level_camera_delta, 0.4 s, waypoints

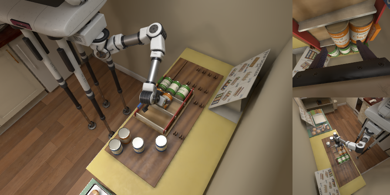R 36 955 624, 36 80 49, -81 1 58, 81. Base. Camera 1093, -5 83 55, 100 6 0

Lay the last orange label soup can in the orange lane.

R425484431458500531504
